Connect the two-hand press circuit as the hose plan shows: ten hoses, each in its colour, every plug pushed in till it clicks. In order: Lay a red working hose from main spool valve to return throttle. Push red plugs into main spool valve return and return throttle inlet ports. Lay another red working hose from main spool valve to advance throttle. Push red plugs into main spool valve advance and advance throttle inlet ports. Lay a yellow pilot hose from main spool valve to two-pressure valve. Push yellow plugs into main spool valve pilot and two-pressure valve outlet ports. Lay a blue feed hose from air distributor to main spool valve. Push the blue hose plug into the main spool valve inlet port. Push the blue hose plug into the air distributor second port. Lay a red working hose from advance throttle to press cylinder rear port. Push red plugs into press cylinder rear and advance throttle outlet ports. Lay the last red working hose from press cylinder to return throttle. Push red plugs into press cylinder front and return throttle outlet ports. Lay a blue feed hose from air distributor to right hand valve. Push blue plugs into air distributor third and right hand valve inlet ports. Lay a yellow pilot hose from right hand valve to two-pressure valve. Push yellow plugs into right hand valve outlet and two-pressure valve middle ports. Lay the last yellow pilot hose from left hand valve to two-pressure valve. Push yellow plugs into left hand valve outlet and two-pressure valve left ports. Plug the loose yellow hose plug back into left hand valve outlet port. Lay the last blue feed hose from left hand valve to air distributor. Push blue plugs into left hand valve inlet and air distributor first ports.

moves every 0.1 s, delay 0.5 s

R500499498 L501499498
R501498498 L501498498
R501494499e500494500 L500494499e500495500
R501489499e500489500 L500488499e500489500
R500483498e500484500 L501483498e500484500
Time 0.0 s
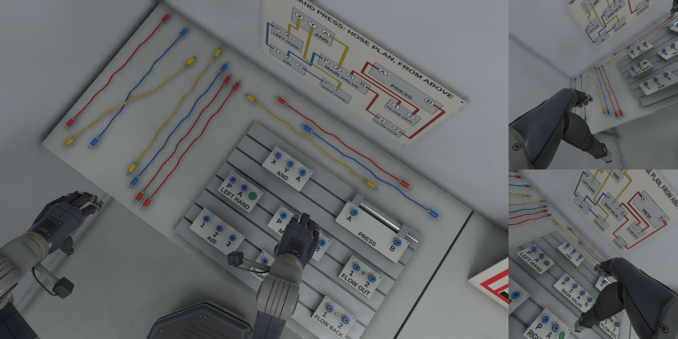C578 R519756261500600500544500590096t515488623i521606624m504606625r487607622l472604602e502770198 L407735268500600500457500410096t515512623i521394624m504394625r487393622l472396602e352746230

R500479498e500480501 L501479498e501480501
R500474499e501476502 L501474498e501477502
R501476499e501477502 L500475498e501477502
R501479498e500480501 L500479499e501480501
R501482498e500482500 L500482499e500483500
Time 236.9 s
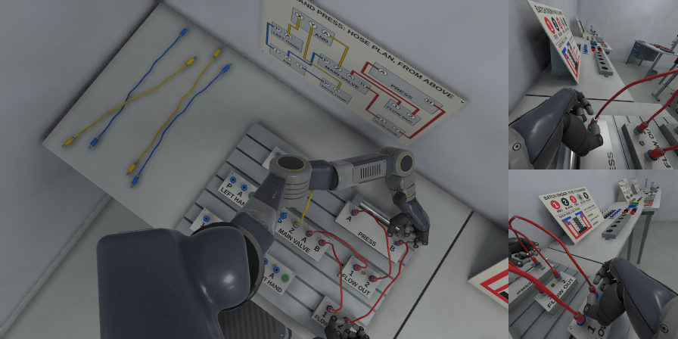C578 R559792213527570566593500463007t518532606i518562608m506543573r490540564l478539558e498748114 L596791262472568432408501539006t517468607i518438608m506457573r490460565l479461559e516732293

R499502499t500503500i500495500 L499502499i501505499
R499505499t500503500i500495500 L499504499t500496500i501505498
R499506499t500503500i501495499 L499506499t500496500
R499508499t500504499i501498499 L500508498t500498499i500502498
R499511499t500503498i501496498r500500499 L500510498t500495497i501506496m500500498r500500498l500499498
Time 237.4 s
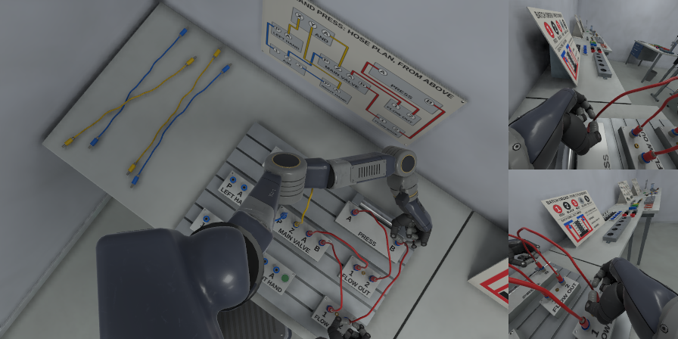C578 R560787213527570566593500463000t517535607i519555608m506543574r490540566l479539560e499748115 L596787261472568432408500539000t517464607i519447609m506456574r490460566l479461560e515732294

R500512498t500507496i501493496m500500497r500500497l501500498 L500511499t501492495i502509494m500500497r500500497l501500497
R500513498t500509495i502490495 L500512499i502510495m500500497l501500497
R500514499m500500497r500500497l501500497 L498514499m500500497r500500497l501499497
R500515500i502492496m500500497r500500497l501500497 L496514499i502509496m500500497r500500497l501499497
R500515500m500500497 L496512498m500500497
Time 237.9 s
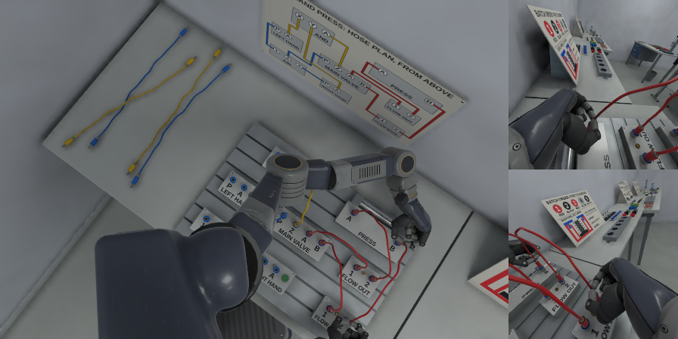C578 R560789213527569567593499463000t519538606i520552608m506543574r490540566l479539560e499748115 L596789260472568432408501539000t518462606i519449608m506456574r490460566l479461560e517732293

R501514498m500500497r500500497l500500498 L499510499m500500497r500500497l500500498
R501513496m500500497r500501497l500500498 L500510500m500500497l500500498
R502513494m500500497l500500498 L502510501m500500497r500499497l500500498
R502512493m500500497r500501497l500501498 L502508502m500500497l500499498
R501505495 L500501502m500500497r500499498
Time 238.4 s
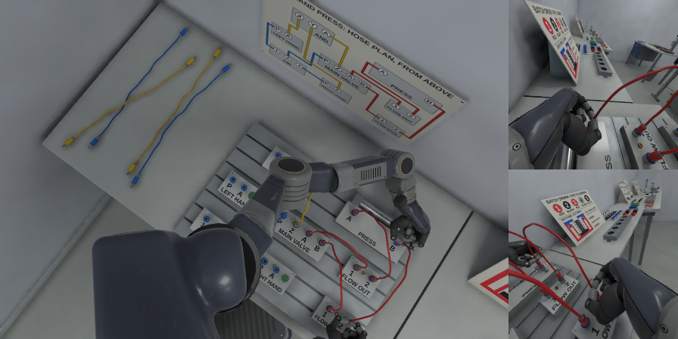C578 R560790214527569568593499463000t520538604i519551606m507543569r490540562l479539556e499749116 L596791260473568432408501539000t519462604i520450606m506456569r490460561l479460555e517732292

R500499498m500501498r500501498l500501499 L498495502m500499498r500499498l500499499e492499507
R499499499l500501499 L498495500r500499499l500499499
R498501499r500501499 Lr500499499
Rm500501499r500501499l500501499 Lt500490496r500498499
Rl500501499 Lt499493498i501506496
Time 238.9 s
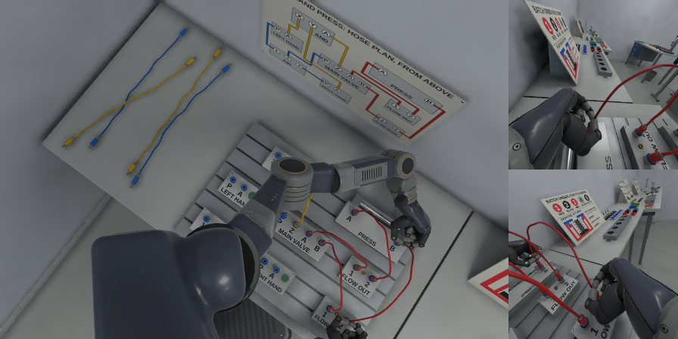C578 R560790213527569567593500463000t520538604i519551606m507543565r490541558l479539553e499748115 L597791260472568432408501539000t519463604i520451606m507456565r490459558l479459552e518732292

Rr499501499 Lt499496499i501504497
hold
Lr499500501
hold
hold
